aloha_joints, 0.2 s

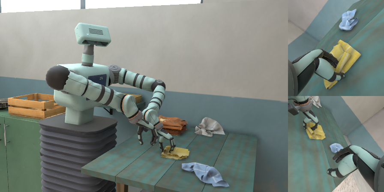R joints 87 79 -94 115 78 -39 45, 498 -220 933, 0 0 -100, 83 55 0, 31, tips 13 18 105, 18 61 105, 3 61 106. L joints 81 32 -95 96 57 -84 130, 513 33 813, 5 0 -100, -100 -7 -5, 27, tips 13 -17 105, 18 -57 105, 3 -56 105. Torso joints 249. Base. Camera 919 -1264 1324, -38 91 -16, 92 39 3
[1.414, 0.551, -1.665, 1.683, 0.992, -1.471, 2.275, 0.33, 0.013, -0.017, 0.105, 0.018, -0.057, 0.105, 0.003, -0.056, 0.105, 1.513, 1.373, -1.634, 2.007, 1.369, -0.675, 0.784, 0.38, 0.013, 0.018, 0.105, 0.018, 0.061, 0.105, 0.003, 0.061, 0.106, 0.249, 0.000, 0.000, 0.000]

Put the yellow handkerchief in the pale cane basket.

[1.412, 0.548, -1.666, 1.674, 0.985, -1.465, 2.271, 0.22, 0.013, -0.023, 0.105, 0.018, -0.053, 0.105, 0.003, -0.051, 0.105, 1.513, 1.372, -1.634, 2.005, 1.371, -0.675, 0.783, 0.38, 0.013, 0.017, 0.104, 0.018, 0.061, 0.105, 0.003, 0.061, 0.106, 0.249, 0.000, 0.000, 0.000]
